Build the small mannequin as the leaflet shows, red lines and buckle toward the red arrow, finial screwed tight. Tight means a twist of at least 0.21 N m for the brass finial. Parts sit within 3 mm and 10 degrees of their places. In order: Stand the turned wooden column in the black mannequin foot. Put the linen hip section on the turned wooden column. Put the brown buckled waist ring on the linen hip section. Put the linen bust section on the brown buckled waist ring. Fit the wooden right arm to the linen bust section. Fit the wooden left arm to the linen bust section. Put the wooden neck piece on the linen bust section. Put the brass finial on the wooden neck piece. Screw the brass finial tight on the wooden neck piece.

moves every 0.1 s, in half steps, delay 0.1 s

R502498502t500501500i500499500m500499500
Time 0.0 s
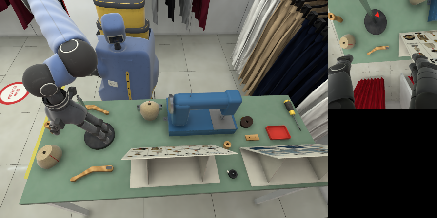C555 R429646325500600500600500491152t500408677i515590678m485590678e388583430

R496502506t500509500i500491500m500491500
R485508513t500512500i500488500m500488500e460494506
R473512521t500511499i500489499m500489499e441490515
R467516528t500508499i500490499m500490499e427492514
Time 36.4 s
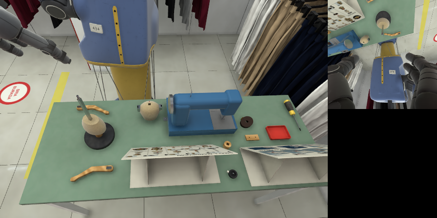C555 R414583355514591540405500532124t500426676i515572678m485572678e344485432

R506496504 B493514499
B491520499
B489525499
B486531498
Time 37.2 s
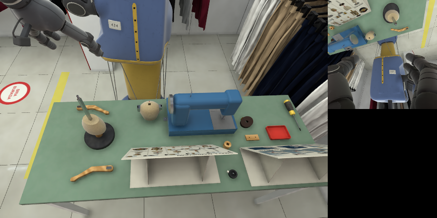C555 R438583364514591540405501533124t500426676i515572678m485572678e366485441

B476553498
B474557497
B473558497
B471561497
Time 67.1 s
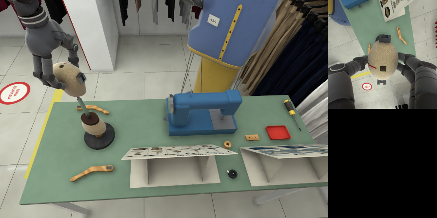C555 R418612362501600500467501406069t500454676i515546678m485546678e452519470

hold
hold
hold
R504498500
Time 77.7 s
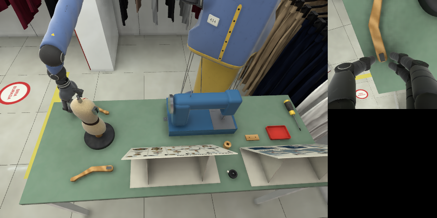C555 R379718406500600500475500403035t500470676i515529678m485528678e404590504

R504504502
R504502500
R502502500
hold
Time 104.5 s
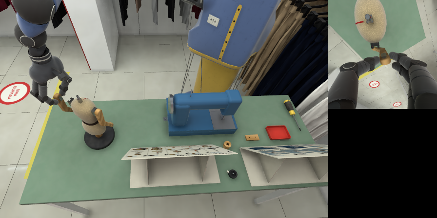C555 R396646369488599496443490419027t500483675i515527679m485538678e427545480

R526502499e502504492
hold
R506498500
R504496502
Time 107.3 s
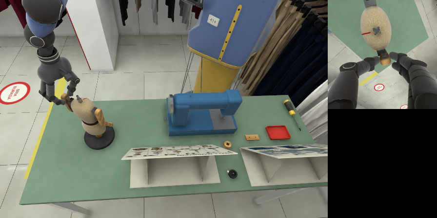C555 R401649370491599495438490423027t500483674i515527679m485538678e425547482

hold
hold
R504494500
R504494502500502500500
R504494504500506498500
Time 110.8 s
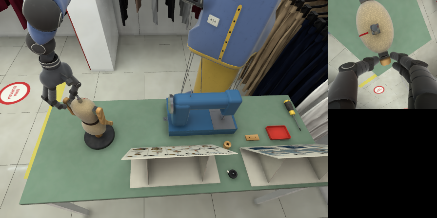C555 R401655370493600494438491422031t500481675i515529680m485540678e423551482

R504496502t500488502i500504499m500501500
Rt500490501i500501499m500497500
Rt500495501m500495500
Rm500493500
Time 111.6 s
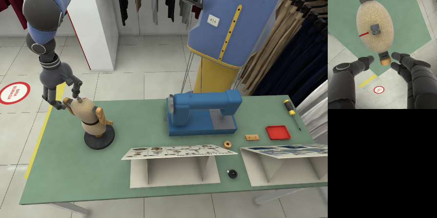C555 R401655370493600494438491422045t500466677i515533678m485534678e423551482

R504476502e508490494
R504454502
R504430504500498500500
R506418504
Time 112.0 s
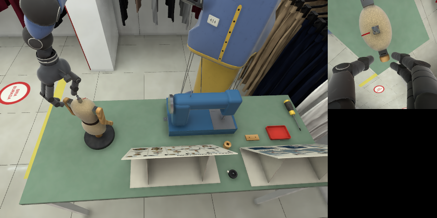C555 R401648370493600494438491422045t500466676i515533678m485533678e424548483

R522408501500492500500e534446494
R544404498500486500500e548426495
R576418494500484500500e542442496
R602444491500482498500e530464492
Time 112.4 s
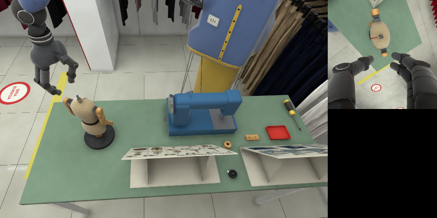C555 R407629370494600493444491417045t500466676i515533678m485533678e431536484

R616470488502478498500e521478489
R619486484502476498500e515488485
R617500484500476496500e511494481
R621508484500474496500e511498479
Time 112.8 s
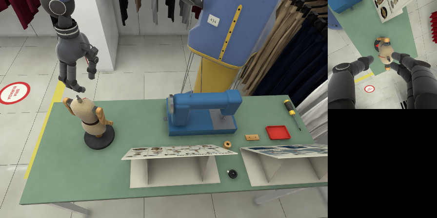C555 R432623366496600492459491409045t500466676i515533678m485533678e437528483

R623512486500472496500e513500473
R619514486500472496500e512502469
R621514484500470496500e514504465
R621516484500470496500e518504461
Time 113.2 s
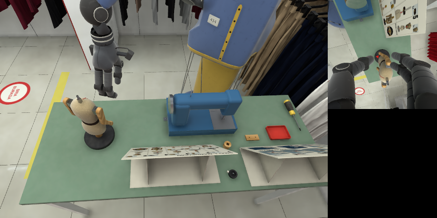C555 R455626363499600492476492403045t500466676i515533678m485533678e441526479

R619516484500470496500e522504459
R621514484502468496500e524504455
R619514484502468496500e526504453
R619516484500466496500e529504450
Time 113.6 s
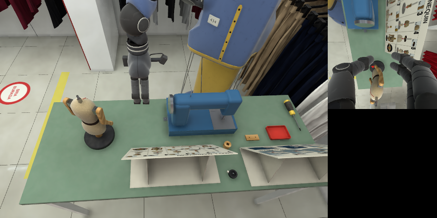C555 R485630358503600493503493400045t500466676i515533678m485533678e447526469

R619520486500466496500e531508448
R619520486502468496500e535510444
R617522484502468496500e533520438
R617526484502468496500
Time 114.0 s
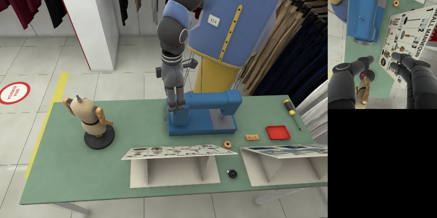C555 R507634355505600495524494403045t500466676i515533678m485533678e455525458

R615532486502468496500
R615532486500468496500
R613536486500470496500e551520437
R612544488502472498500e559520437
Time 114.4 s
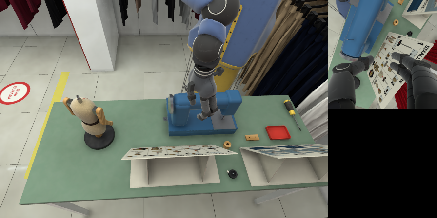C555 R536642351509600498550494414045t500466676i515533678m485533678e465529443

R610550490502472498500e561526435
R606556490500472498500e557532437
R600564491500474498500e557538435
R594572491502476498500e557544437
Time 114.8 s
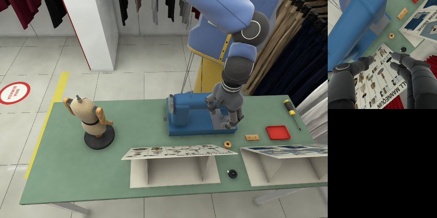C555 R557652349509600501566495425045t500466676i515533678m485533678e480534429

R582584494500478498500e551550441
R572592498500478498500e545556444
R558598501500480498500e539562448
R544602502500482498500e530566452
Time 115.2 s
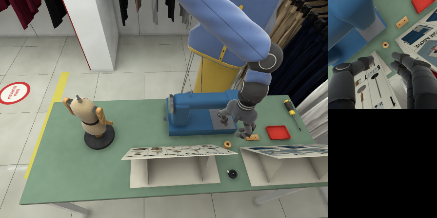C555 R577674347510599505580495440045t500466676i515533678m485533678e493544415

R528600505500486498500e520564461
R516592507498492500500e512560467
R510580507498496500500e507556474
R508568506e505550478
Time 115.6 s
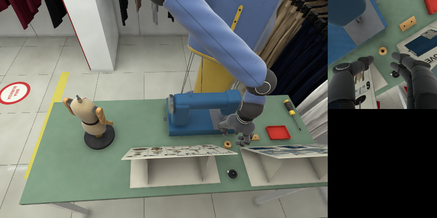C555 R583696348510599507585495447045t500466676i515533678m485533678e499557406

R506554506e501540484
R504544506e499532488
R504532504
R504520502
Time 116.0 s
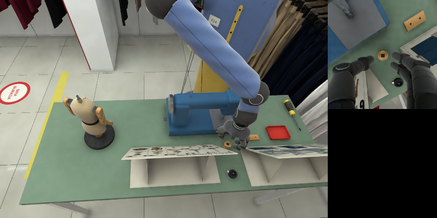C555 R584708349510599506585495447045t500466676i515533678m485533678e500566402

R502508502
hold
hold
hold
R500498500
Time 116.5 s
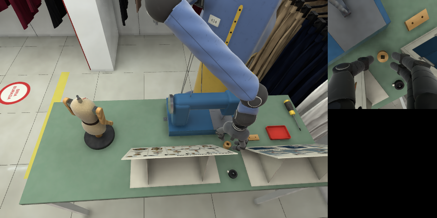C555 R584710349510599506585495447045t500466676i515533678m485533678e500568401

hold
R498500502
R498500502
hold
hold
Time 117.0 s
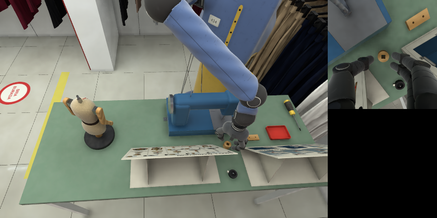C555 R583710349510599506585495447045t500466676i515533678m485533678e500568401

R502512502
R504524502500502500500
R504530502
R504526502
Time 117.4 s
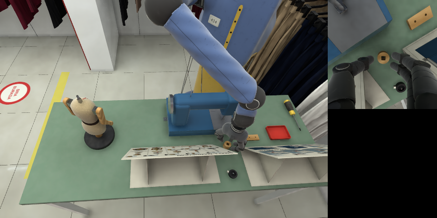C555 R584714349510599506584495446045t500466676i515533678m485533678e500571400

R504518504
R504514504e502510496
Re502504498
hold
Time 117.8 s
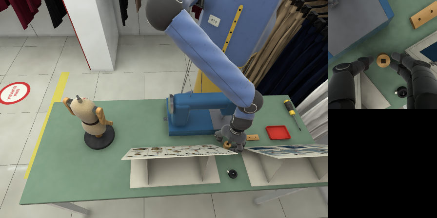C555 R584718349510599506584495446045t500466676i515533678m485533678e500574399

hold
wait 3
R502500504
hold
R502498502
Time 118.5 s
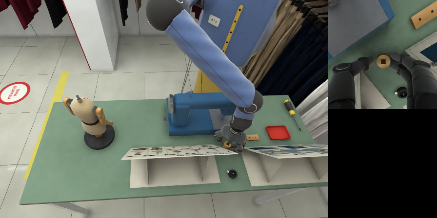C555 R584719349510599506584495446045t500466676i515533678m485533678e501574399

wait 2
Rt500504500i500495500m500495500
Rt500512500i500487500m500488500
Rm500488500
Rt500503499i500496499m500497499
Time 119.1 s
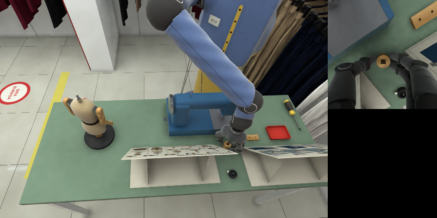C555 R585719349510599506584495446031t500473677i515526679m485526678e501574399

Rt500511496i500492497m500491497
Rt500520492i500485494m500484494
Rt500525490i500482493m500481493
Rt500524490i500482493m500480493
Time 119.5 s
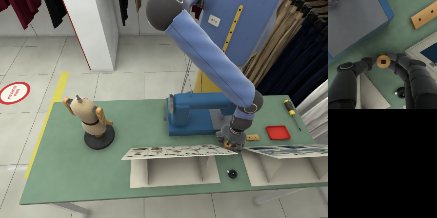C555 R585719349510599506584495446025t500476676i515523678m485524678e501574399

Rt500525489i500481493m500479492
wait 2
R498478500
R496454498
R494432498e491458517
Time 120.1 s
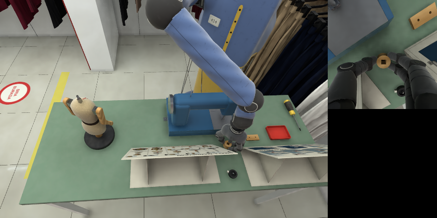C555 R584716349510599506584495446024t500476676i515523677m485524678e500573399

R494418496e491444522
R492402494e489440527
R492388494e488434531
R488384495500498500500e490430535
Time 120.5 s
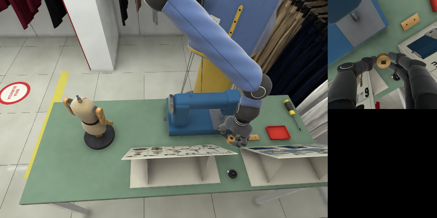C555 R582696348510599505584494446024t500476676i515523677m485524678e498561405

R482378495500494500500e492426538
R472382497502488500500e492428542
R458384496502482500500e492426546
R446394499502476500500e491430551
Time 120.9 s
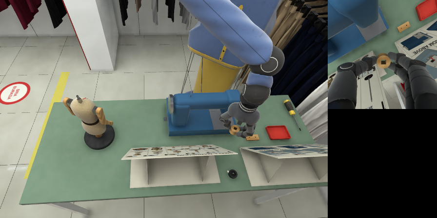C555 R576670347510599506588494452024t500476676i515523677m485524678e495544414

R432402500502472502500e489432553
R420412502502470502500e485438555
R410422505500470500500e483442555
R402432505500466502500
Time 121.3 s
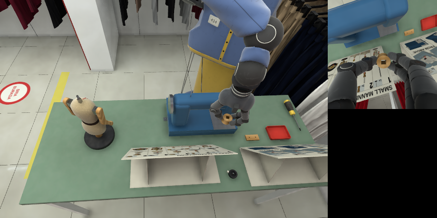C555 R563651347509599508595494469024t500476676i515523677m485524678e492528427

R396438507502464502500
R392448508502464502500
R390458508500462502500e496458546
R386464508500460502500e502458544
